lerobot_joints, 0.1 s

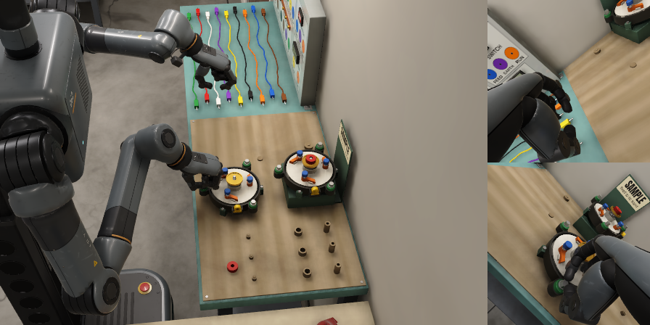R joints 10 26 -66 126 -14 -91 60, 376 4 49, 1 -6 -100, 98 18 0, 0, tips 17 33 108, 24 53 109, 6 45 63, -14 43 56. L joints -21 49 -4 142 24 -73 36, 425 300 116, 0 0 -100, -100 -1 0, 9, tips 17 -28 108, 25 -64 109, 6 -44 75, -13 -40 66. Torso joints 725. Base. Camera 367 -922 1148, 7 67 -74, 99 -10 1
{"right_j1.pos": 10.5, "right_j2.pos": 26.0, "right_j3.pos": -66.5, "right_j4.pos": 126.4, "right_j5.pos": -14.4, "right_j6.pos": -90.8, "right_j7.pos": 59.7, "right_grip.pos": 0, "right_thumb_x.pos": 16.8, "right_thumb_y.pos": 33.3, "right_thumb_z.pos": 107.7, "right_index_x.pos": 24.5, "right_index_y.pos": 53.2, "right_index_z.pos": 108.6, "right_middle_x.pos": 5.6, "right_middle_y.pos": 44.8, "right_middle_z.pos": 63.2, "right_ring_x.pos": -13.5, "right_ring_y.pos": 42.6, "right_ring_z.pos": 56.5, "left_j1.pos": -20.9, "left_j2.pos": 48.9, "left_j3.pos": -4.3, "left_j4.pos": 142.1, "left_j5.pos": 24.4, "left_j6.pos": -73.0, "left_j7.pos": 35.7, "left_grip.pos": 9, "left_thumb_x.pos": 17.4, "left_thumb_y.pos": -28.4, "left_thumb_z.pos": 107.6, "left_index_x.pos": 25.5, "left_index_y.pos": -63.7, "left_index_z.pos": 108.5, "left_middle_x.pos": 5.6, "left_middle_y.pos": -43.7, "left_middle_z.pos": 74.8, "left_ring_x.pos": -13.1, "left_ring_y.pos": -39.9, "left_ring_z.pos": 66.2, "t1.pos": 724.9, "forward.pos": 0.0, "left.pos": 0.0, "turn_left.pos": 0.0}

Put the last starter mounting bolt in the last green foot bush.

{"right_j1.pos": 10.5, "right_j2.pos": 26.0, "right_j3.pos": -66.5, "right_j4.pos": 126.4, "right_j5.pos": -14.3, "right_j6.pos": -90.8, "right_j7.pos": 59.6, "right_grip.pos": 0, "right_thumb_x.pos": 16.8, "right_thumb_y.pos": 32.3, "right_thumb_z.pos": 107.7, "right_index_x.pos": 24.5, "right_index_y.pos": 54.2, "right_index_z.pos": 108.6, "right_middle_x.pos": 5.6, "right_middle_y.pos": 44.9, "right_middle_z.pos": 63.1, "right_ring_x.pos": -13.4, "right_ring_y.pos": 42.3, "right_ring_z.pos": 56.8, "left_j1.pos": -20.9, "left_j2.pos": 48.9, "left_j3.pos": -4.2, "left_j4.pos": 142.1, "left_j5.pos": 24.4, "left_j6.pos": -73.0, "left_j7.pos": 35.7, "left_grip.pos": 9, "left_thumb_x.pos": 17.5, "left_thumb_y.pos": -28.4, "left_thumb_z.pos": 107.6, "left_index_x.pos": 25.9, "left_index_y.pos": -63.8, "left_index_z.pos": 108.5, "left_middle_x.pos": 5.6, "left_middle_y.pos": -43.7, "left_middle_z.pos": 75.0, "left_ring_x.pos": -13.3, "left_ring_y.pos": -40.2, "left_ring_z.pos": 65.8, "t1.pos": 724.9, "forward.pos": 0.0, "left.pos": 0.0, "turn_left.pos": 0.0}
